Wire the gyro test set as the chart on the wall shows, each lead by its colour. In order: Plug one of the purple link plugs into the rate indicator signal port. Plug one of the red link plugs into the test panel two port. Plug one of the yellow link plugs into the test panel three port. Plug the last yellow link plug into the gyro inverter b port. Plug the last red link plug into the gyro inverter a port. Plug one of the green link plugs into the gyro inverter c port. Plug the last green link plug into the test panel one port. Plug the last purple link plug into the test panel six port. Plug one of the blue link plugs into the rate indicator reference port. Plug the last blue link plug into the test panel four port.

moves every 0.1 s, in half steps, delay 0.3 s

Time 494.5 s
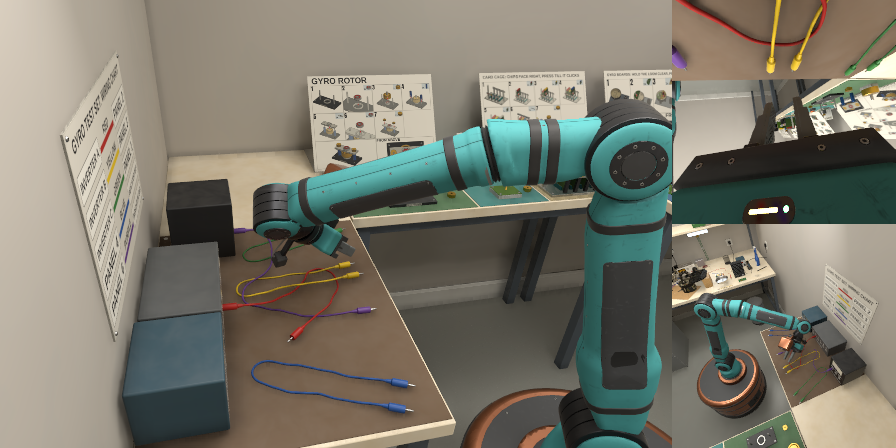C531 R513647469562564544443499582026

R511530497499526497500
hold
hold
hold
hold
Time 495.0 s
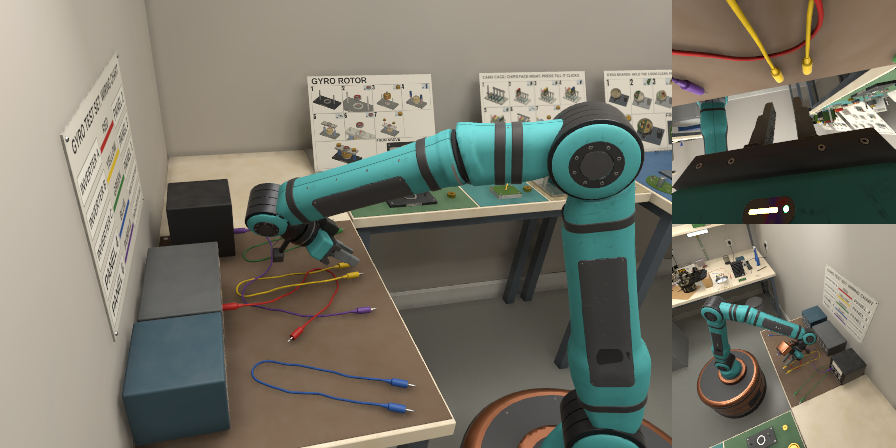C531 R516654469573563525468500595026

hold
R504522500498492503500
R506544501497486505500
R507552500
R504546500500490504500
R503534499
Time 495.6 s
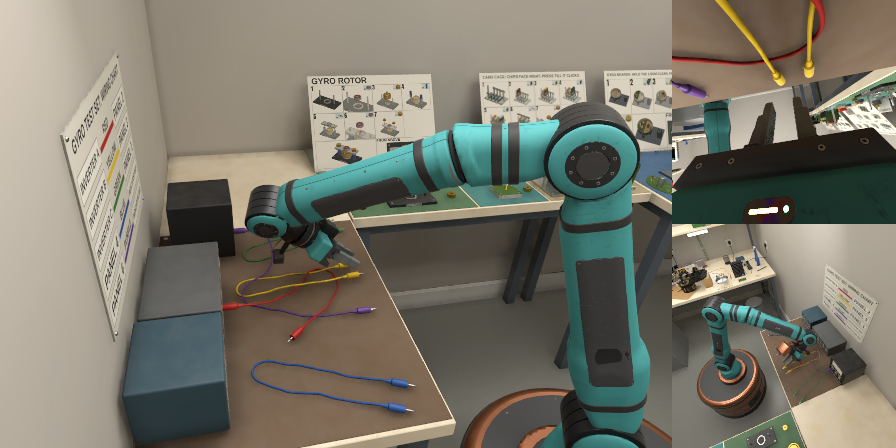C531 R516655469573563525467500595026

R503520499
R503510499500500500500
hold
hold
R501498498500500500475
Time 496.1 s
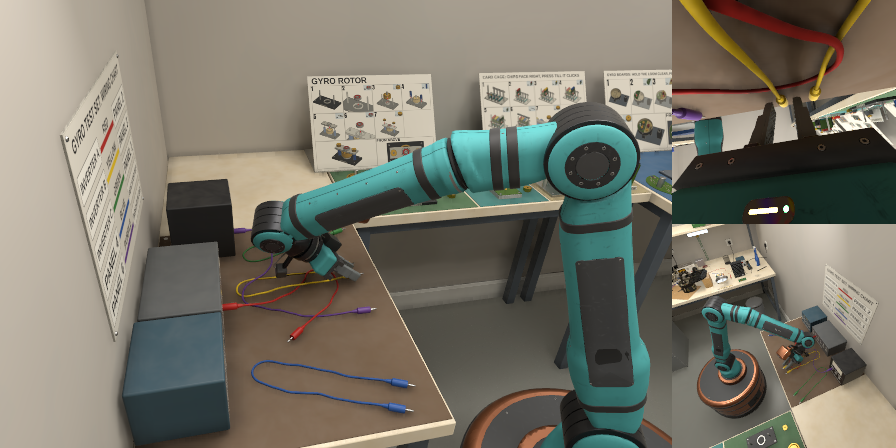C531 R517663469570565529462500593026

hold
hold
hold
R502492497
R502480497
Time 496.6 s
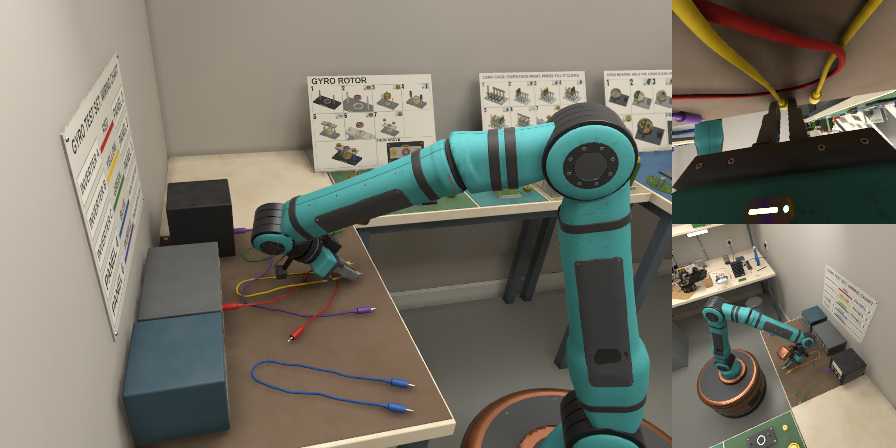C531 R517664469571565528462500593012

R502462497
R503444499
R503444499
R501458498
R501476498
hold
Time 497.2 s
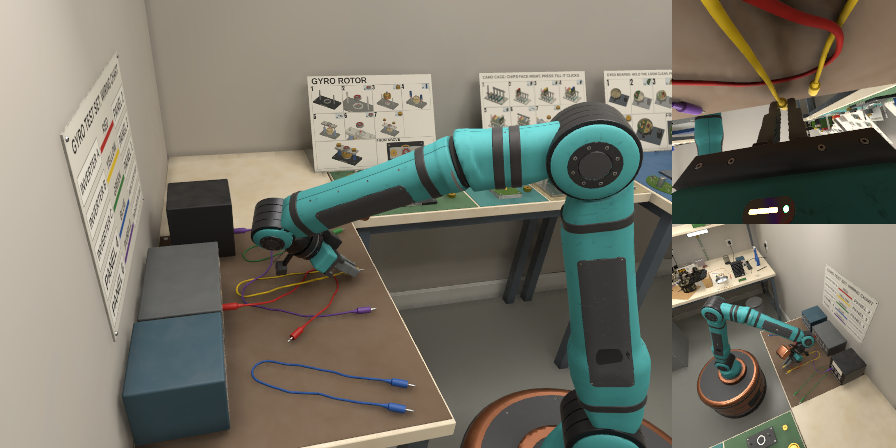C531 R517659469571565528462500593012

hold
hold
hold
R500484500500494500500
R496472500500484500500
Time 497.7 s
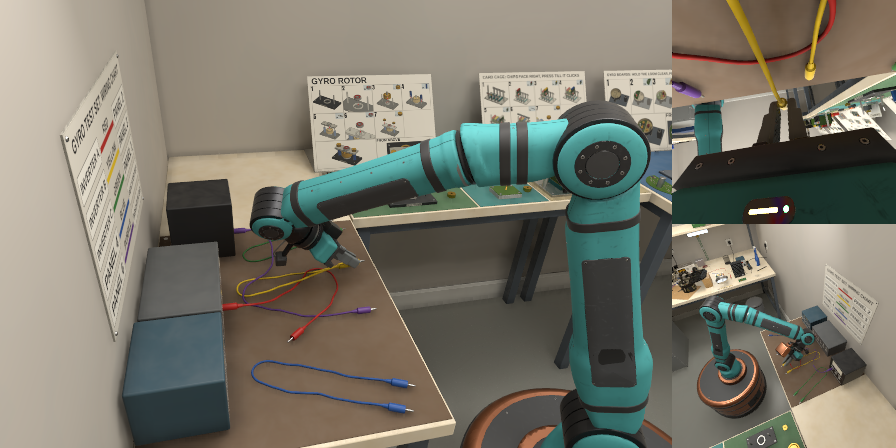C531 R517655469571565528462500593012

R489462498499464502500
R482458498498446503500
R475460498498432503500
R472464496498424503500
R469468497498418503500
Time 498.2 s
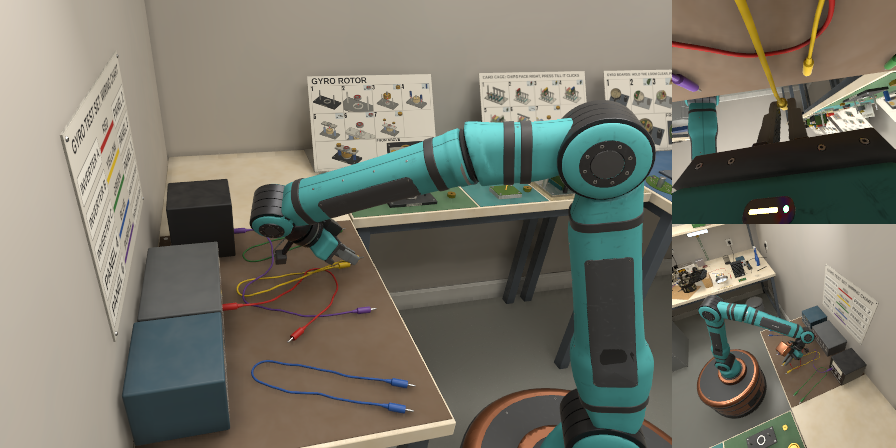C531 R516651469567565535454501589012

R465472495498416503500
R465474495496416502500
R463476491496416502500
R463480491496416502500
R462480488496416502500
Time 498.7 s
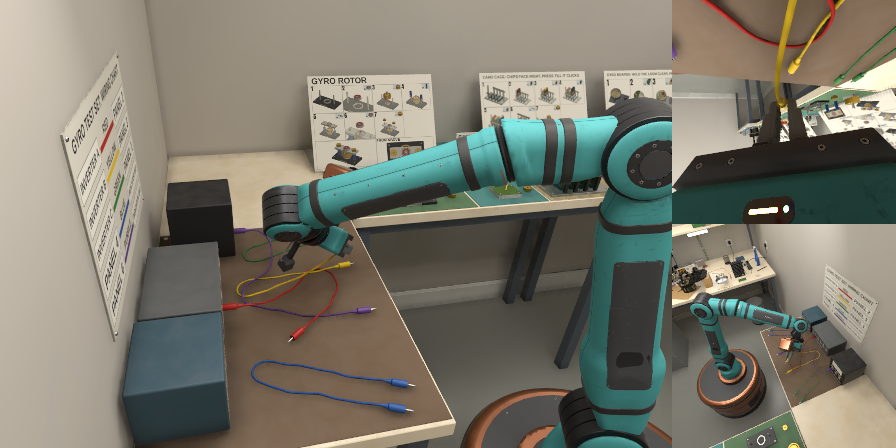C531 R510646469542567561417502556012

R462480486497414501500
R463480484497414501500
R461482483496414500500
R461482480494416501500
R458480476494416501500
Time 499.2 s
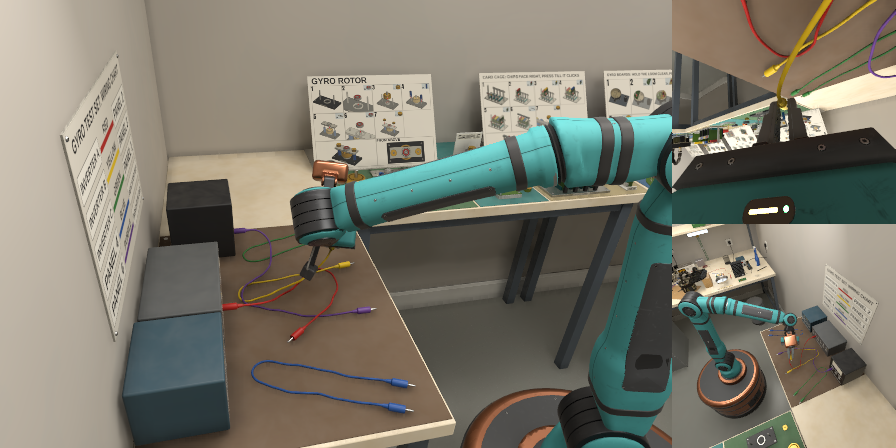C531 R503642467506569572400503505012

R458482473496416502500
R456480468496416502500
R456480465495418504500
R455482462495422504500
R454482460495428504500
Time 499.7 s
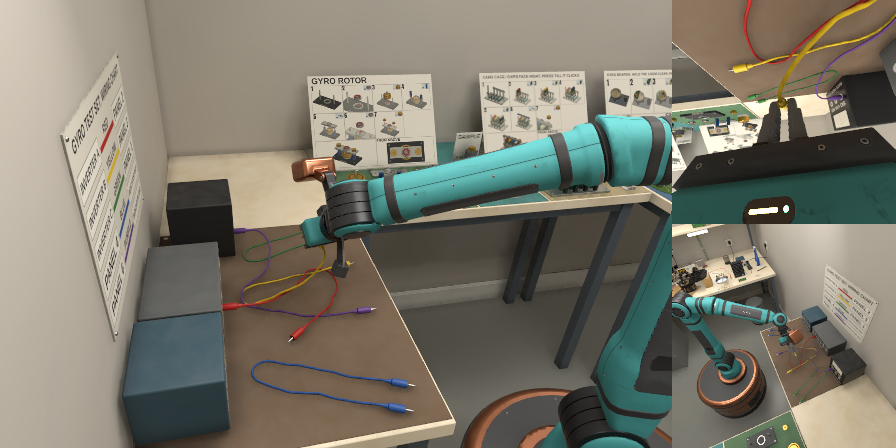C531 R494639463465571561415503448012

R454484460494434506500
R454486460494440506500
R456490458494444506500
R459494460497448505500
R461500461499452506500
